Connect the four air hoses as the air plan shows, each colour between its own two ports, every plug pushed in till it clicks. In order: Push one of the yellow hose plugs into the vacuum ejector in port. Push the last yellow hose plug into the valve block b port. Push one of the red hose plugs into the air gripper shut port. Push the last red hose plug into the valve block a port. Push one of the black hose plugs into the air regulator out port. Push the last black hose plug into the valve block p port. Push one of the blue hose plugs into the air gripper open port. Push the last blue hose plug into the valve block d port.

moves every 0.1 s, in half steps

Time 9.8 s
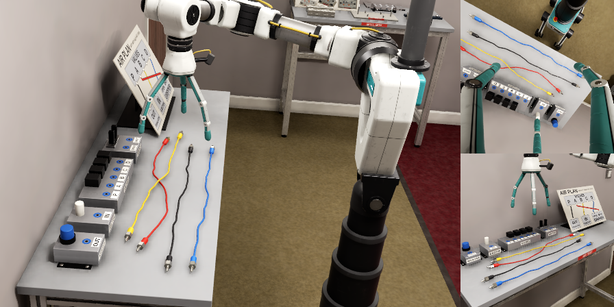C528 R480659584500600500491500400175t500404700i583548700m417548700e520606660

R503498497t500502500i498499500m502499500
Rt500507500i493496501m507496501
Rt500525505i477487506m523487506
Rt500529506i475486506m525486506
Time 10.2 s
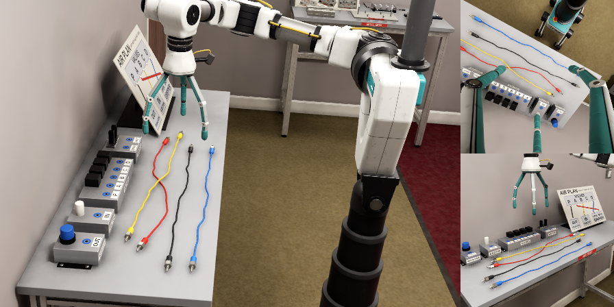C528 R480659584500600500491500400142t500422703i567539704m433539704e520606660

Rt500529504i475485504m525485504
Rt500523501i475485502m525485502
Rt500518499i475485500m525485500
Rt500514498i475486498m525486498
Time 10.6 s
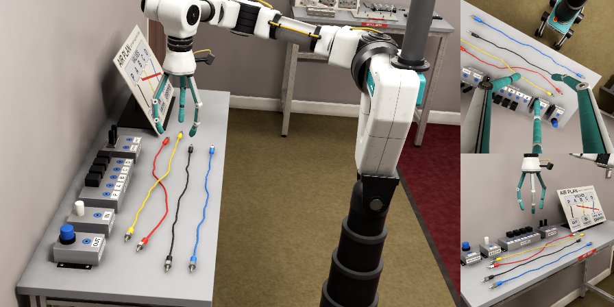C528 R480659584500600500491500400070t500453705i534519706m466519706e520606660

Rt500512497i476486496m524486496
Rt500511496i481489495m519489495
Rt500509496i487493495m513493495
hold
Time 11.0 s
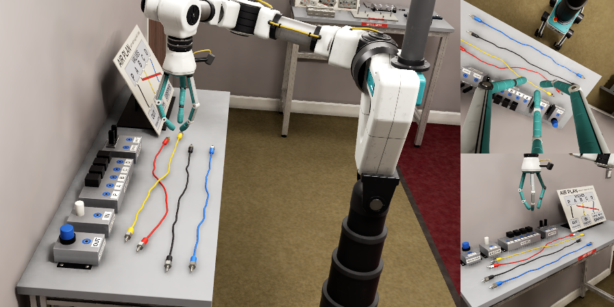C528 R480659584500600500491500400025t500468700i511506700m489506700e520606660

Rt500502499
hold
hold
hold
hold
R504496496
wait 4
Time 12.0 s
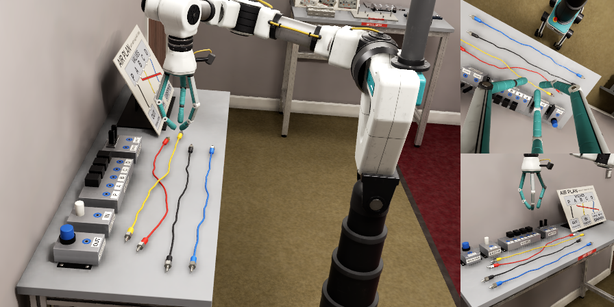C528 R480658584500600500491500400023t500468699i510506699m490506699e520606660

B503504500
B511514500
B518524500
R495500486 B520527500
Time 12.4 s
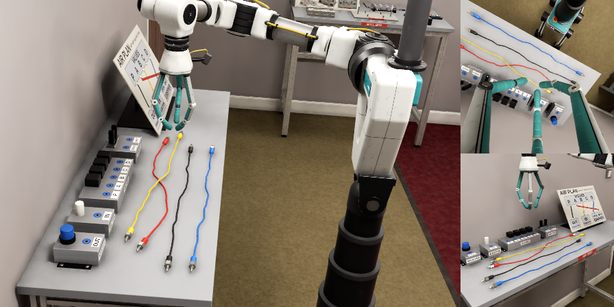C528 R476658581500600499491499400023t500468699i510506699m490506699e516605655

B514520500
hold
hold
hold
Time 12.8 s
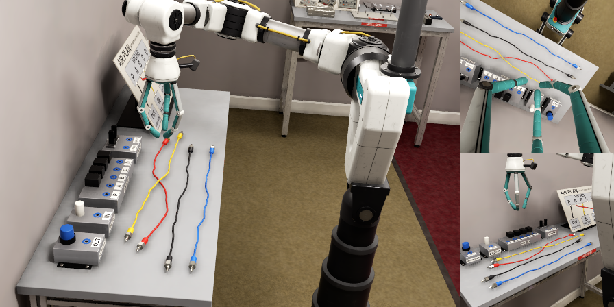C528 R472658572500600501491501400023t500468699i510506699m490506699e512605651

hold
hold
hold
hold
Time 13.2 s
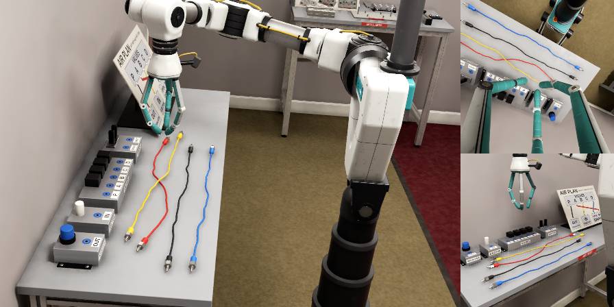C528 R472658576500600499491499400023t500468699i510506699m490506699e512606652

hold
hold
hold
hold
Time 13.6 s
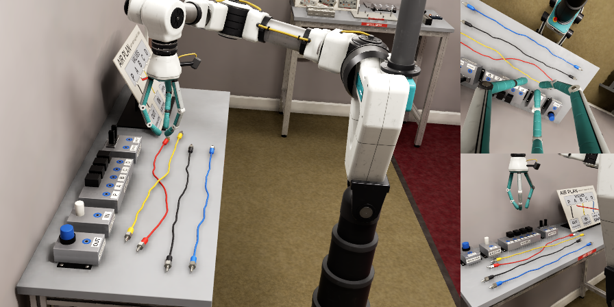C528 R472658574500600500491500400023t500468699i510506699m490506699e512606651

hold
R503500494
R508502490496500498500
R512506484492498497500
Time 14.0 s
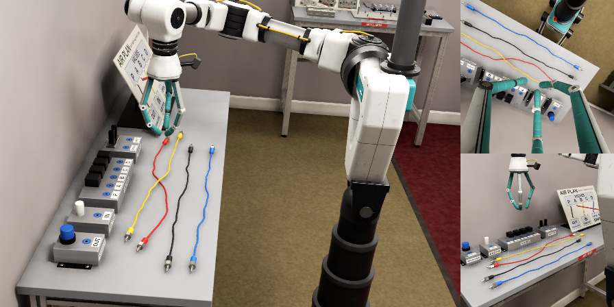C528 R472659574500600499491499400023t500468699i510506699m490506699e512606651

R518512475486498494500
R523516466481498491500e504524513
R532520455472498487500e506528519
R538518447467500484500e509538524
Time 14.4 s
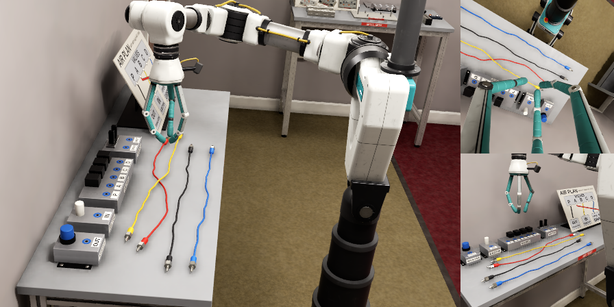C528 R476661568505599489492489401023t500468699i510506699m490506699e512609653

R545518440461500481500e510548526
R551514432456502478500e513556529
R553504425450506475500e516562529
R558494421445510472500e521566535
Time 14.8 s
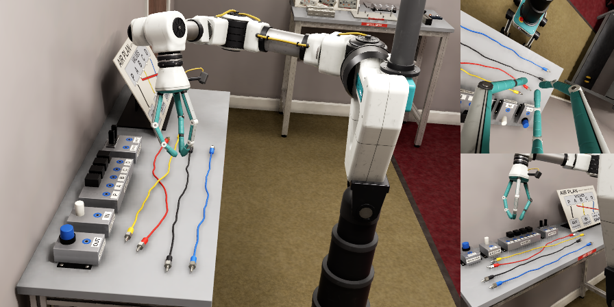C528 R484664556517592465488466407023t500468699i510506699m490506699e514618657

R556482419441514467500e525572537
R553470422437518463500e531576540
R545456427434524457500e536584540
R531444436431530454500e544582546
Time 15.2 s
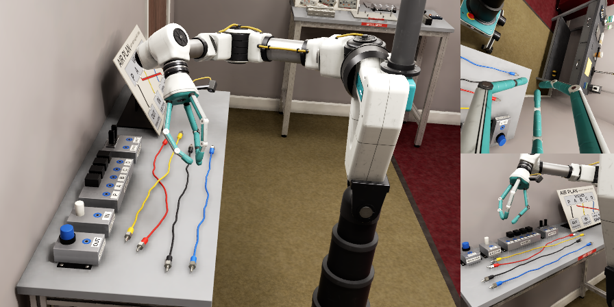C528 R494658540528569433470440426023t500468699i510506699m490506699e518629663

R515432448432536449500e551584548
R493426466432544443500e559586547
R472420487435546440500e562584544
R457416509440540443500e559564544
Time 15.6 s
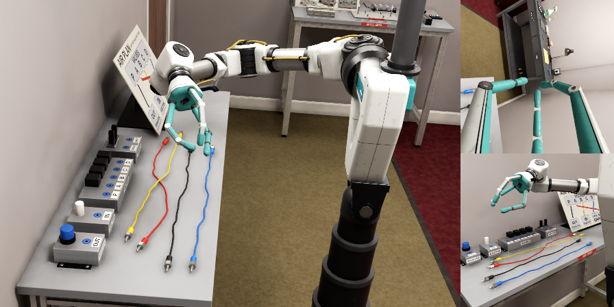C528 R494643532524528407436433463023t500468699i510506699m490506699e527642670

R449410530446534452500e550542541
R440410544451530458500e546524539
R431418555455530460500e545518538
R420432564457532458500e545516538
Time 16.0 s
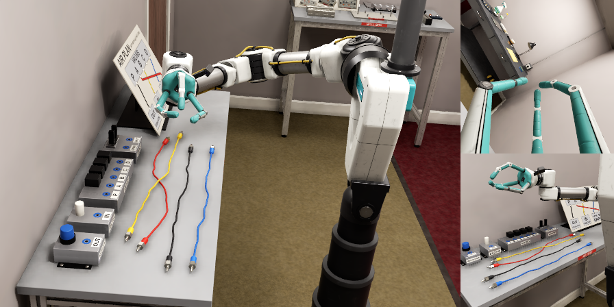C528 R483626538509495401415447495023t500468699i510506699m490506699e535647676

R412450572461534457500e546516536
R403472580465536453500e546512536
R400492586470538452500e549510536
R399516589474538448500e549508536
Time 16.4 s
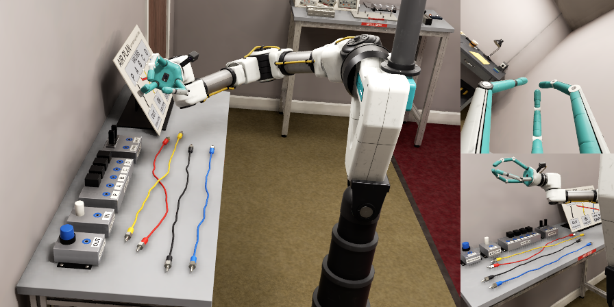C528 R467618550488476404407470519023t500468699i510506699m490506699e542648683

R406542590477536445500e551508535
R414564589483534443500e551504535
R426588586487532439500e552504534
R441606581492530437500e552500534
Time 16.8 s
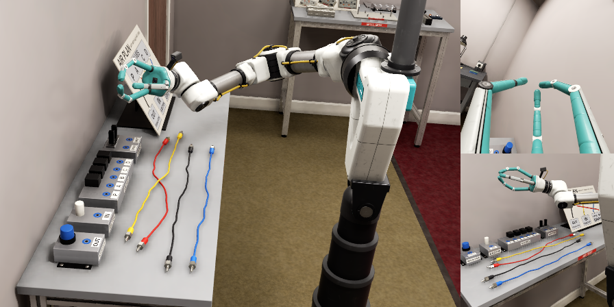C528 R447628569457474413410508542023t500468699i510506699m490506699e550649688

R460622574493526436500e552496534
R481634566496520436500e551492532
R503642557498516435500e549490531
R526644547499510433500e551490529
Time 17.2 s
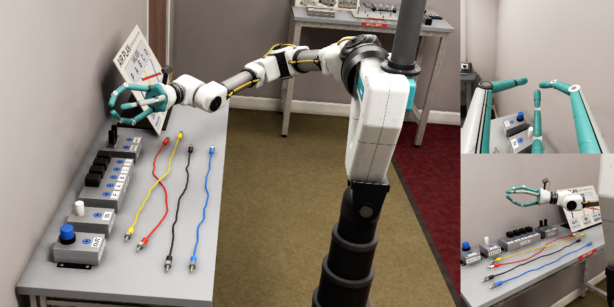C528 R441651582440491421425542552023t500468699i510506699m490506699e558648693

R546642536499506433500e548486529
R566636519500500435500e541482525
R569622478513488445500e511486509
R550594427531470466500e460496482
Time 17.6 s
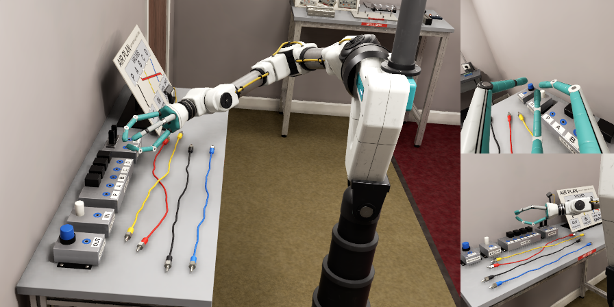C528 R450677587440514421446566553023t500468699i510506699m490506699e565647697

R522558388546456488500
R503534376555448504500
R497520384558446510500
R499514401557448513500
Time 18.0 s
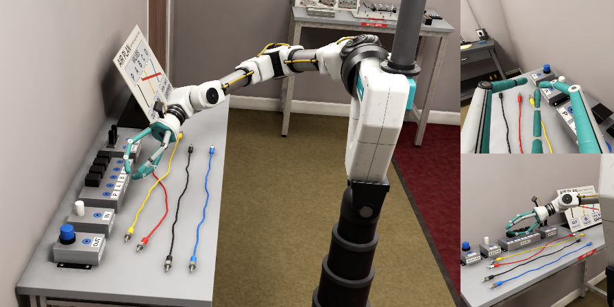C528 R453688568463539416433552553023t500468699i510506699m490506699e549647688

R501508418556450511500
R502504434555454513500
R503498446552456512500e416466428
R504494456549458512500e424466428
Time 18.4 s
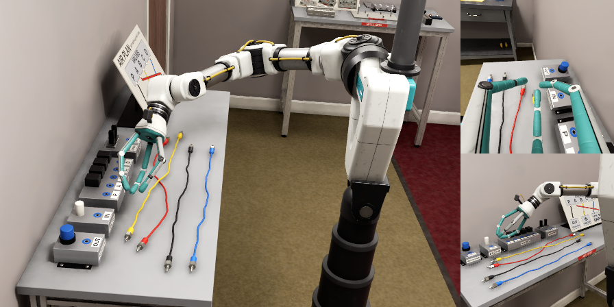C528 R455691556483563424416531545023t500468699i510506699m490506699e532642676

R503490465546460512500e431464430
R503486473545464511500e438462432
R501482480542468511500
R501480486539472510500
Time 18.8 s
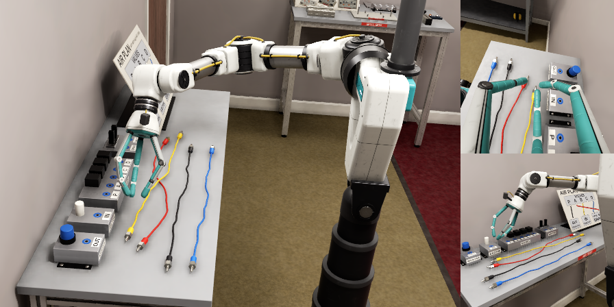C528 R455691552493580440406515530023t500468699i510506699m490506699e521636664

R501480489535474509500
R502480493531478507500e467468452
R502480496528482507500e474472459
R500480497524484505500e479476465
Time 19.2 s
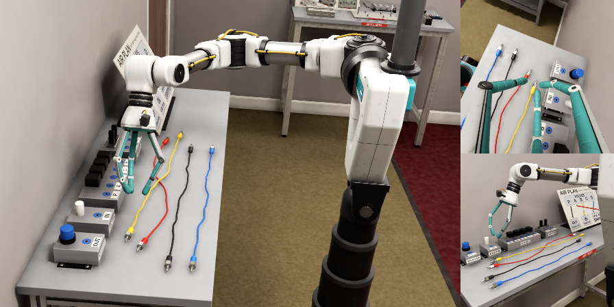C528 R455688552497590456402506519023t500468699i510506699m490506699e515630656

R500482497520488504500e483480469
R501486499515490502500
R503490497510494502500
hold
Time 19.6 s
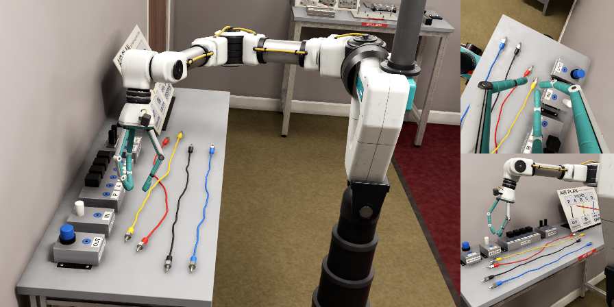C528 R455686552498594465401502513023t500468699i510506699m490506699e512626651

hold
hold
R496518498501502501500
R487542501503506500500
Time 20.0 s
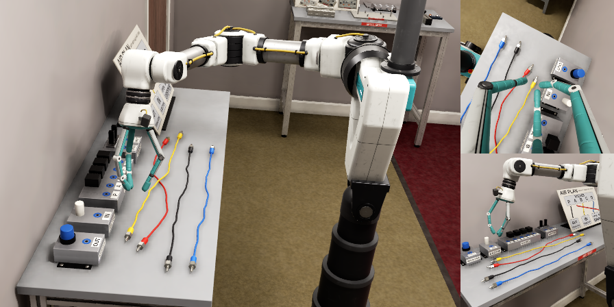C528 R455688553497594466401501513023t500468699i510506699m490506699e512626651

R481576503501510499500
R477596505500514500500
R483602502500516500500
R489592502501516501500
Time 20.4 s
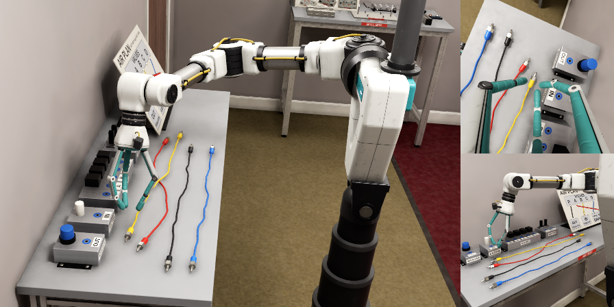C528 R451704553495594466402502521023t500468699i510506699m490506699e512634649

R494572500501512501500
R499554499501508501500
R501532499
Re501504501
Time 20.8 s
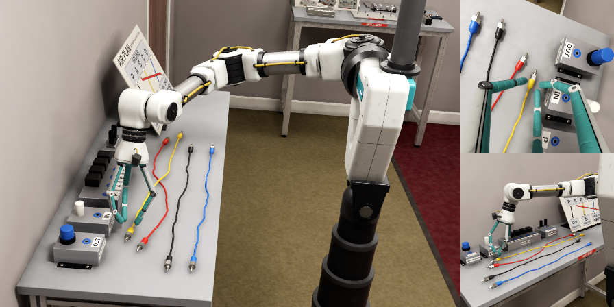C528 R450713554493594467403502525023t500468699i510506699m490506699e513640648

hold
hold
R501498499
R501500499
R502506496499492501500
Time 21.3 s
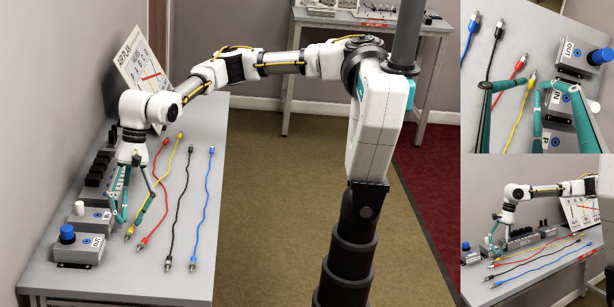C528 R450713554493594467403502525023t500468699i510506699m490506699e513639649

R500512492499484501500
R502520490499478501500
R502524490500478500500
R502528493
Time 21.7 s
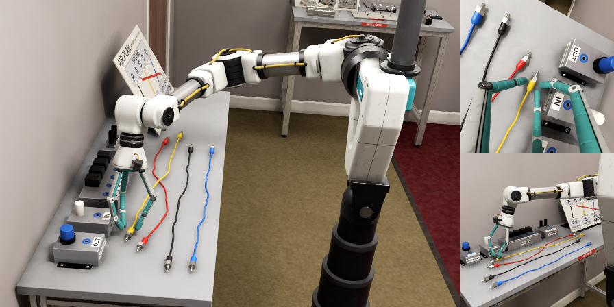C528 R450717552497594466401501513023t500468699i510506699m490506699e513641647

R502526496
R501522499500498500500
R501516499
hold
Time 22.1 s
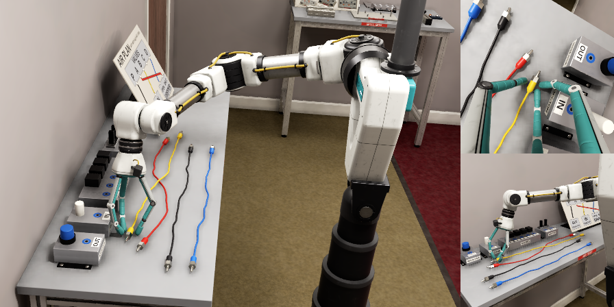C528 R450720552497594466401502512022t500468699i510506699m492505698e513643646

R502506496m498500501
Rm496501503
Rm494502504
Rm492504505
Rt500502500i499499500m498501501
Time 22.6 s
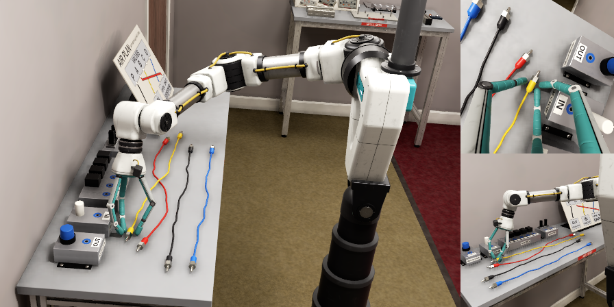C528 R450720552497594466401501512021t500469699i510506699m493504699e513643645

R503508497t500508500
R503510497t500512500
R504510496t500512500
R504510496t500512500
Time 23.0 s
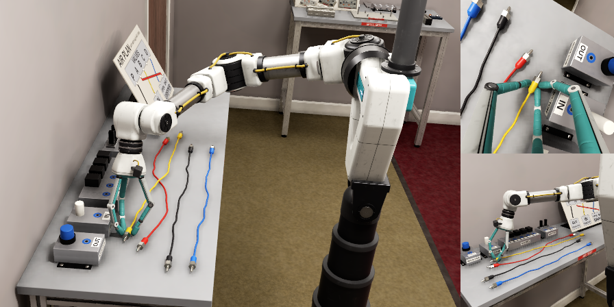C528 R450721552497594466401501511012t500479700i509506699m494504698e513643645

Rt500502499i495497498m503497499
Rt500506497i487491494m511491495
Rt500512494i480487490m518487491
R503506497t500514495
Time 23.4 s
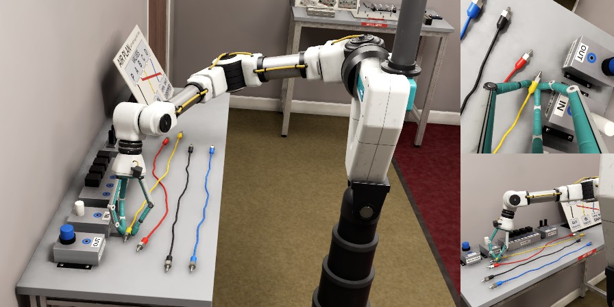C528 R450721552498594465401502512007t500480698i505503697m497503697e513643645

R503500497t500515496m516490493
R501492499
R501480499
R501466499503498503500t500512497i486492494m513492494e497476508
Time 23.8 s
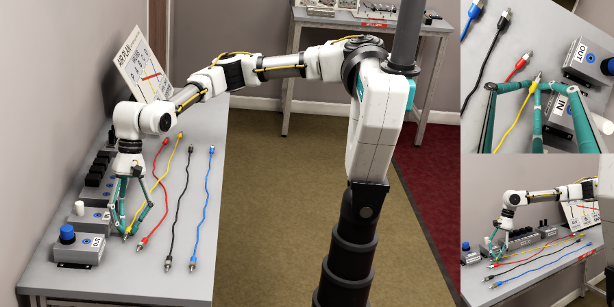C528 R450720552498594466401502511007t500480698i505503697m496503698e513643645

R503444497511482512500t500509498i489494496m510493496
R503430494523464522500
R500424492533450530500
R499428490538444533500
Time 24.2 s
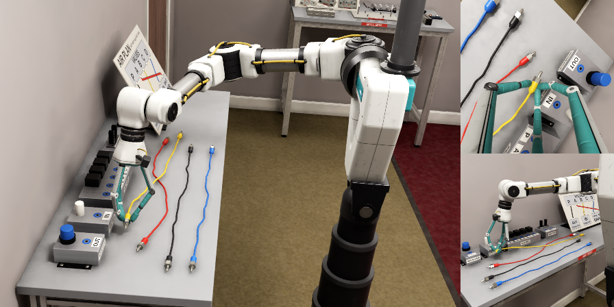C528 R450709552491597477401489490008t500480699i504503698m496503698e510635644

R495436491541444533500
R493444493539442534500
R490452495539442534500e487444474
R487460495541442536500
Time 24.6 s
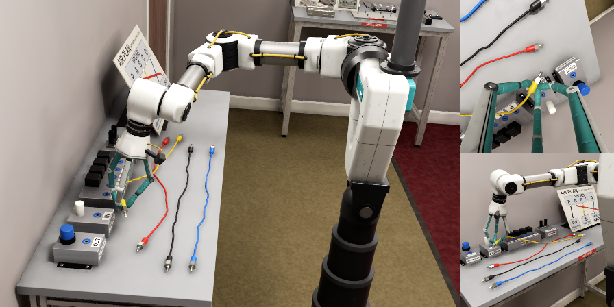C528 R447700553476597494415476454008t500480699i504503698m496503698e507625639

R486466496541442536500
R483474496541442536500
R482480498539442534500
R479484498539442534500
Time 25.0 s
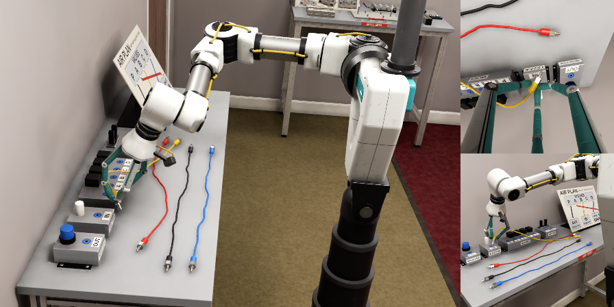C528 R442695553456590505442476422008t500480699i504503698m496503698e506618635

R477492499539442534500e499476496
R477498499539442534500e500480500
R477504499538442536500e501486504
R477508499538444536500
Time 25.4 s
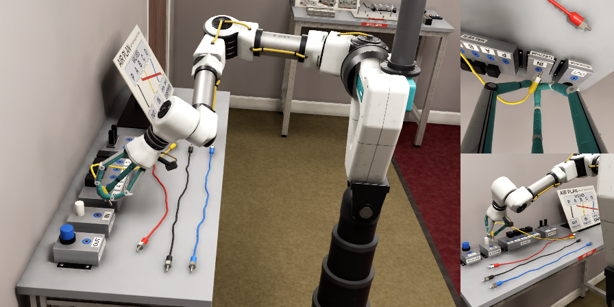C528 R437694554437577506476488404008t500480699i504503698m496503698e506615634

R474516502531454528500
R473524500524466521500
R476524500514480512500
R483522499
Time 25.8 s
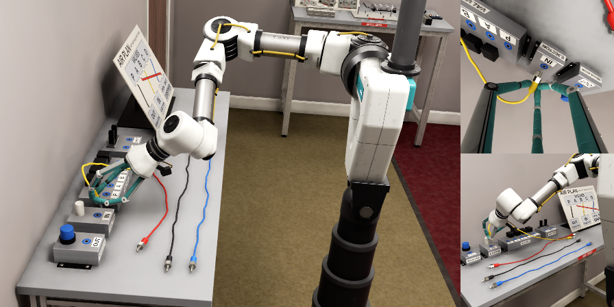C528 R431697554427568503496500400008t500480699i504503698m496503698e506616635

R492514500
R496508498
hold
R500500497
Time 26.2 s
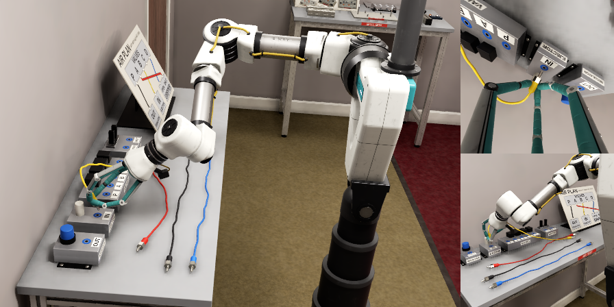C528 R430699554427568502497500400008t500480699i504503698m496503698e506617634

hold
hold
hold
R504504496503498500500
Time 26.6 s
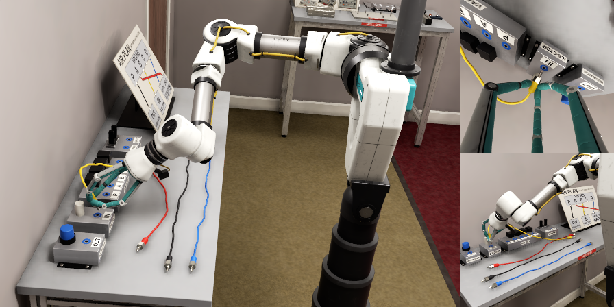C528 R430699554427568502497500400008t500480699i504503698m496503698e506617634

R506512495503496500500
R505516493
R499516496
R494510497
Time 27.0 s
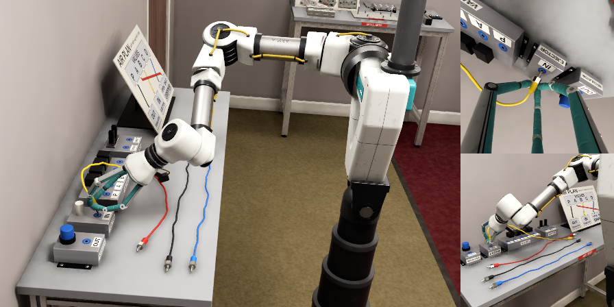C528 R430702553427568502498501400008t500480699i504503698m496503698e506619634

R492508497
R492504497
R494504497501500501500
R503502497502500511500
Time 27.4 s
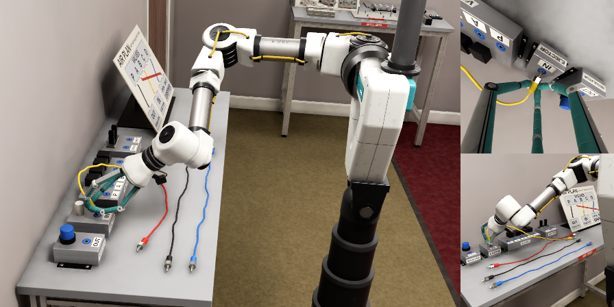C528 R429703553426568502498501400008t500480699i504503698m495503698e506620633

R513504499502500523500e500522497
R523506498501500537500i490493495e502538496
R527508497501500545500
R529510496501500545500e507572496
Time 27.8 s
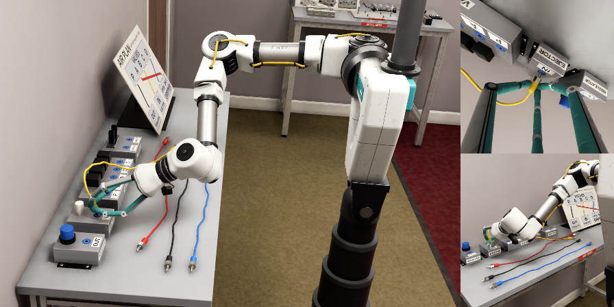C528 R431704553414551503498502400008t500480699i504503698m495503698e506625632

R526510496501500540500e511582498
R519508497500500527500t500511497i488492494m513492494e511564501
Rt500513496i486491493m515491493e507536502
Rt500514495i484490492m517490491
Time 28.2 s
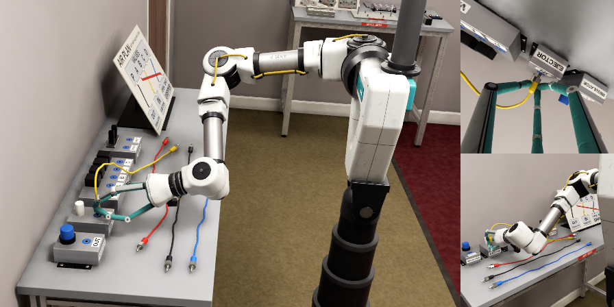C528 R433704553407538503498502400007t500480698i504503698m496503698e507636632

Rm517490492
R501500499
Rt500514496
hold
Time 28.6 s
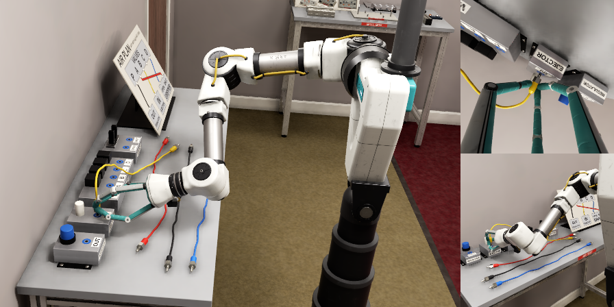C528 R433704553407537503498502400007t500481698i504503698m496503698e507636632

R501502499
R501506499
R501510499500500497500
R501512499
